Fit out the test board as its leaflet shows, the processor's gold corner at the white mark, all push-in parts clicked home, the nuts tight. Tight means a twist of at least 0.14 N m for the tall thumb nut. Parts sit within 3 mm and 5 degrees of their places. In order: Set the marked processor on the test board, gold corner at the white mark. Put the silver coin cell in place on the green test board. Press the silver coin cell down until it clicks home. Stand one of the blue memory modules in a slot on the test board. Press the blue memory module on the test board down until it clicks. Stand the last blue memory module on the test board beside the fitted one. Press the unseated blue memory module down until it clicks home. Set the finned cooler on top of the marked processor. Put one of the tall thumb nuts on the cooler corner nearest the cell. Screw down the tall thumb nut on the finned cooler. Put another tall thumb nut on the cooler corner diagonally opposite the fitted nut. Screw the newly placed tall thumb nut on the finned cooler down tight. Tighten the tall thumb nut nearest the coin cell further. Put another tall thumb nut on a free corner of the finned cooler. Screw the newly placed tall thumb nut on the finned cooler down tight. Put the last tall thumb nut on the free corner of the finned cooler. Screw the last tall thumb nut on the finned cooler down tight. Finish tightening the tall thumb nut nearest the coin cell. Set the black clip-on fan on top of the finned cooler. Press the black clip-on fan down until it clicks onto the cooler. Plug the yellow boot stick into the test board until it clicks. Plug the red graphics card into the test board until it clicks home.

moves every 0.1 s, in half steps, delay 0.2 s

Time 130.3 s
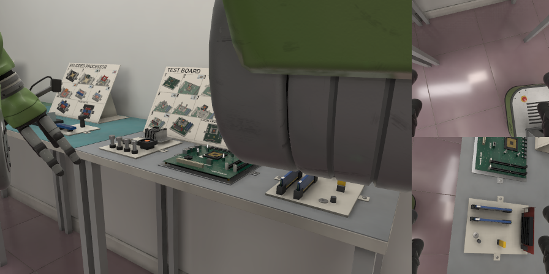C514 R550506403472587540547476585126t518426647i518574647m482574647r482426647e536493321 L422550409536589527562498422126t518574647i518426647m482426647r482574647e434523330

R499498496 L500498498
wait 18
R501494498 L499494496
R501480498e500482502 L499480496e500484500
R499464496e500466500 L501464498e500468500
R499450496e500454502 L501452498e499456502
R499450496e500454502 L499450496e499454502
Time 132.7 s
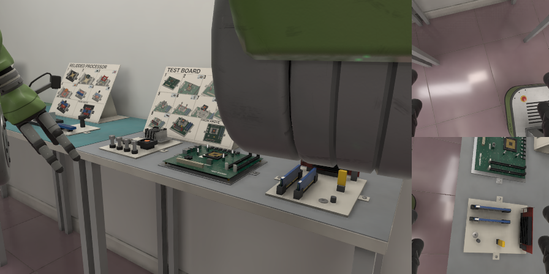C514 R550502403472587540547476585126t518426647i518574647m482574647r482426647e536489321 L422545409536589527562499422126t518574647i518426647m482426647r482574647e434519330

R499450496e500452502 L499450496e499454502
R499454496e500454500 L500452498e500456500
R499452496e500454500 L500452498e500454500
R500458498e500458500 L500460498e500458500
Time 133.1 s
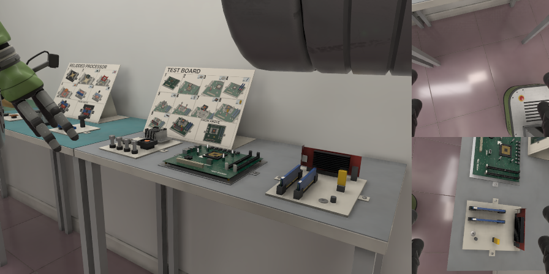C514 R550492403472587540547476585126t518426647i518574647m482574647r482426647e536479321 L422535409536589527562498422126t518574647i518426647m482426647r482574647e434509330

R500472498e500470498 L499472496e501468498
R499490496 Le501482496
hold
hold
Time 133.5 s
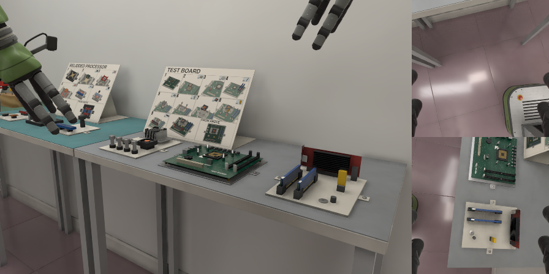C514 R550486403472587540547476585126t518426647i518574647m482574647r482426647e536472321 L422529408536589527562499422126t518574647i518426647m482426647r482574647e434502329

hold
L500498498
R503500495501498498500t500504500i500496500m500496500r500504500 L498500499502504501500t500496500i500504500m500504500r500496500
R510506491504490493500t500509500i500491500m500491500r500509500 L494502501505512505500t500490500i500510500m500510500r500490500
R521514486507478486500t500512500i500489500m500489500r500511500 L489506507509524510500t500488500i500512500m500512500r500488500
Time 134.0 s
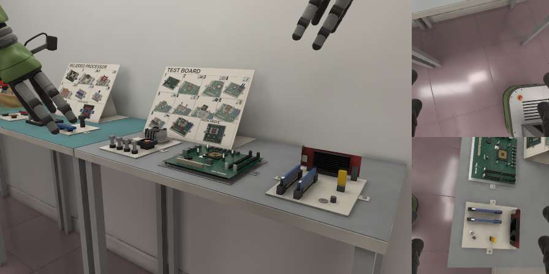C514 R550486403472587540547476585126t518426647i518574647m482574647r482426647e536473321 L422529409536589527562499421126t518574647i518426647m482426647r482574647e434502329

R534524479510464475500t500510500i500489500m500489500r500511500 L481512515515540517500t500490500i500511500m500511500r500489500
R545534474513454468500t500507500i500490500m500490500r500510500 L476516518520554522500t500493500i500509500m500509500r500491500
R548538471514448466500t500505500i500496500m500496500r500504500 L472518521521560526500t500494500i500504500m500504500r500496500
R550538469514446464500t500504500i500496500m500496500r500504500 L470518522521562526500i500501500m500501500r500499500
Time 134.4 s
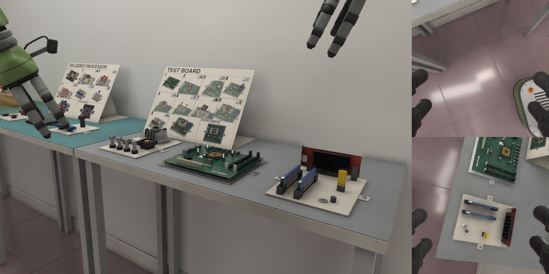C514 R556490400477588540525465590105t518439647i518561647m482561647r482439647e537475317 L419532411534590526542511410105t518561647i518440647m482440647r482560647e432502332

R549536465513444462500t500502501i500488501m500488501r500512501 L470516522521564526500t500491501i500523500m500523500r500477500
R546536464511444462500t500495500i500501500m500501500r500499500 L469516524521566528500t500503500i500502500m500502500r500498500
R545536464509444463500t500501499i500501499m500501499r500499499 L469516524521566528500t500501500i500503500m500503500r500497500
R546536464507444461500t500516500i500480499m500480499r500520499 L469514524521566526500t500503499i500490499m500490499r500510499
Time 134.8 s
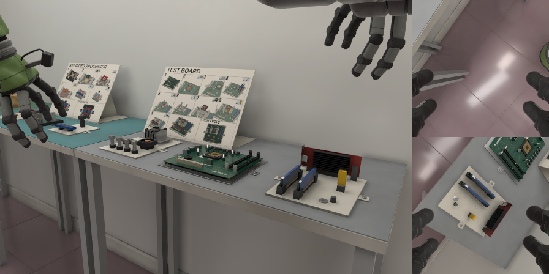C514 R567499394484590541477456587092t518444647i518552648m482552648r482448648e538480311 L412536417529592525493529404085t518553647i518452647m482452647r482548647e430501337

R546536462507442461500t500502499i500502499m500502499r500498499 L469514524519568526500
R546536460505442462500t500498500i500504500m500504500r500496500 L473512525517568527500
R543534458503442462500i500512499m500512499r500488499e500512485 L484508527517570527500e491488521
R541532457500440461500 L493506531517572525500
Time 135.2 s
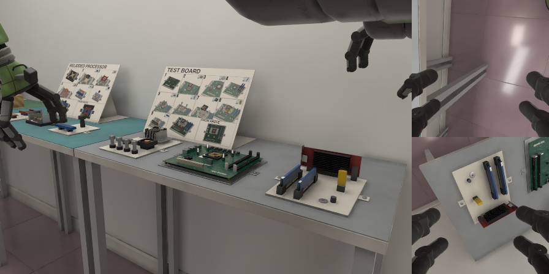C514 R577507387492591541432465564081t518449647i518546647m482546647r482454647e539485306 L406540423524594525442535426094t518556647i518446647m482446647r482555647e427501342

R540534453498440461500 L502502534517572525500
R540534453498440461500i500501500m500501500r500499500 L511500536514574523500
R538532453497440462500 L519498536514576523500
R535532452495440462500 L526498537514576523500
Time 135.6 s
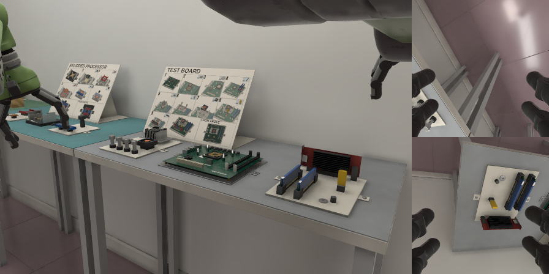C514 R586515378500592540404488527095t518444647i518555646m482555646r482445646e539488299 L405541430520595525408527471095t518556647i518445647m482445647r482555647e425498348

R535530450493440463500 L530498538514576521500
R533528450493440463500 L534496537514576521500
R532528449491438463500 L540496529516576521500
R530528449487438466500 L545498524516576521500
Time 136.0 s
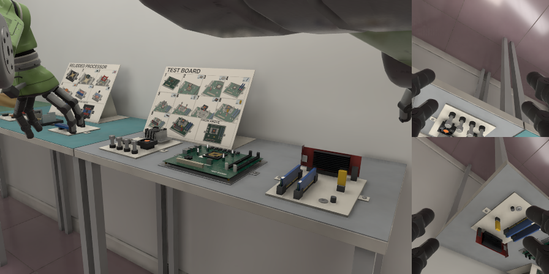C514 R595521368508592538403516482095t518444647i518556647m482556647r482444647e537492293 L410541439518596522405511529095t518556647i518445647m482445647r482555647e425497354

R530526449487440466500 L550498518516576521500
R528528448485438465500 L553498515516576521500
R526526446483438465500 L555498513518576520500
R524524447483440467500 L557498513516576521500
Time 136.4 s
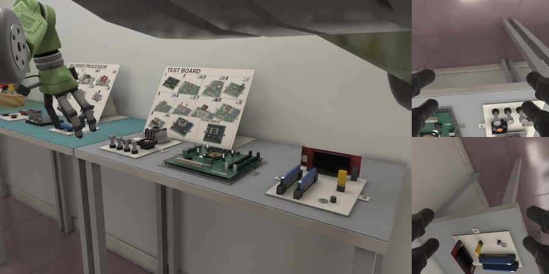C514 R602528357515592535428535440095t518444647i518556647m482556647r482444647e535495288 L421541444516596523436492576095t518556647i518445647m482445647r482555647e428496356

R522524447482440468500 L559498512516574521500
R521522445482438468500 L561496512516576521500
R519520446480438468500 L564498507515576519500
R517522446476440471500 L564498507515574519500
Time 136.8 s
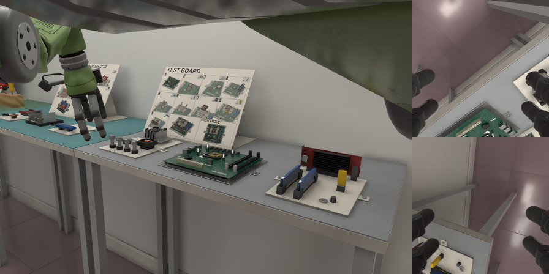C514 R607533346523592532472538412095t518444647i518556647m482556647r482444647e532498282 L433541448514596526489476596095t518556647i518445647m482445647r482555647e431496356

R515520447474440471500 L565498504516574521500
R513518447475440473500 L568498501518576520500
R512518448475442473500 L570500499517576518500
R511514452478448477500 L569498497517574518500
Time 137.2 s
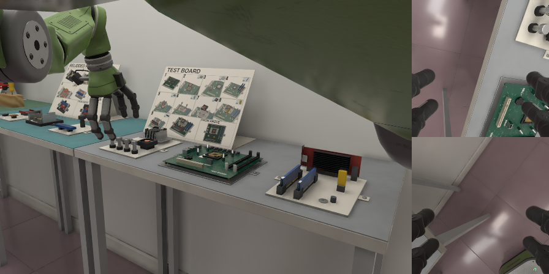C514 R611538334529592528522522405095t518444647i518556647m482556647r482444647e529499277 L448541450514595528546469583095t518556647i518445647m482445647r482555647e435496356

R507510463483460482500 L571498495518574520500
R504506476489474488500 L572498492518574520500
R501504487492488494500 L574498490518572520500
L575498487518572520500
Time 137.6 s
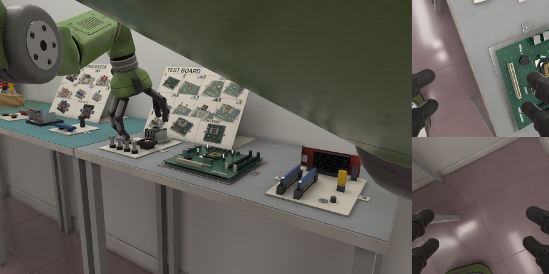C514 R613541326534591526555503417095t518444647i518556647m482556647r482444647e526501274 L463541449517594531587471540095t518556647i518445647m482445647r482555647e438496355

R500498500500500500500 L574500483518572520500
L574500481519572518500
L573498479519570518500
L566498477517562516500
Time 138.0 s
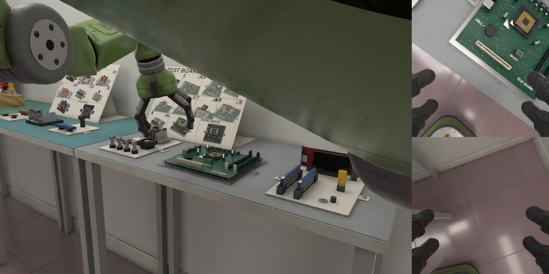C514 R614541325534591525558500419095t518444647i518556647m482556647r482444647e526501274 L480541447519592533598485486095t518556647i518445647m482445647r482555647e442496354

L549498481513546511500
L532498488510532506500
L513498493505516503500
L501500498
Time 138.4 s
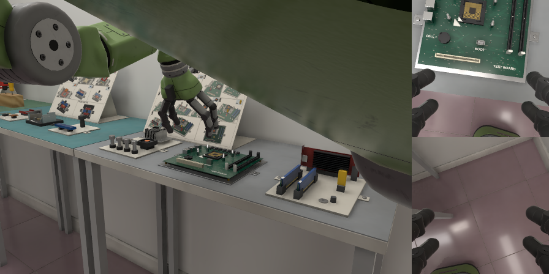C514 R614541325534591525558500419095t518444647i518556647m482556647r482444647e526501274 L492541443523591535586498449095t518556647i518445647m482445647r482555647e444496353

hold
hold
L498498499
hold
R497498497 L497496497
